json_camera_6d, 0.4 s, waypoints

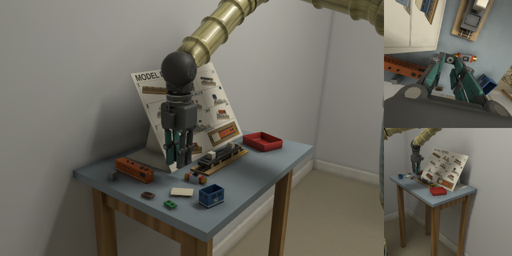R -35 78 854, -1 95 31, 79 20 -58, 23. Camera 395, 1 -95 -30
{"arm": {"position": [-0.035, 0.078, 0.854], "rotation": [0.608, -0.234, 0.758, 0.793, 0.196, -0.576], "gripper": 0.023}}

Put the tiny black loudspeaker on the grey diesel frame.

{"arm": {"position": [0.020, 0.058, 0.894], "rotation": [0.608, -0.238, 0.757, 0.794, 0.192, -0.577], "gripper": 0.013}}
